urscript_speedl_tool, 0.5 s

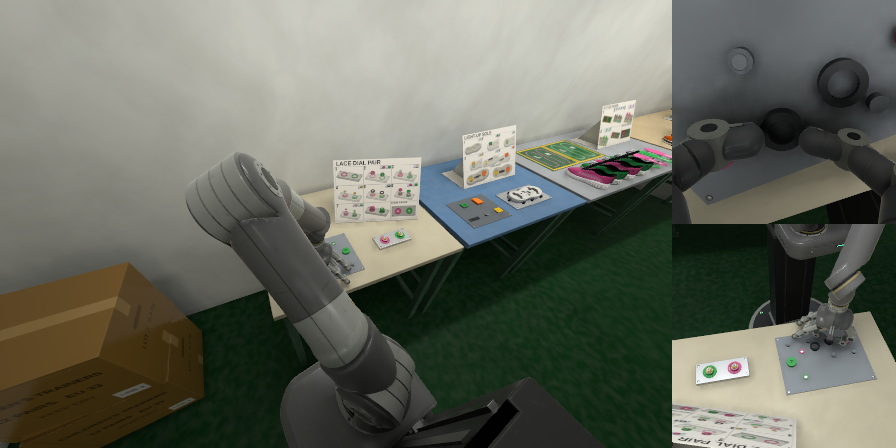R -70 760 510, -1 100 0, 99 1 -14, 24, tips 0 -26 158, 30 116 164, 0 21 160, -30 117 163. Camera 777, 0 70 72, 100 0 0

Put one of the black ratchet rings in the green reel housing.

speedl(in_tool([0.046, 0.060, -0.091, -0.01, 0.01, 0.07]), a=5)
rq_move(240)
set_thumb([0.000, 0.002, 0.000])
set_index([0.000, -0.024, 0.016])
set_middle([0.000, -0.002, 0.001])
set_ring([0.000, -0.024, 0.015])
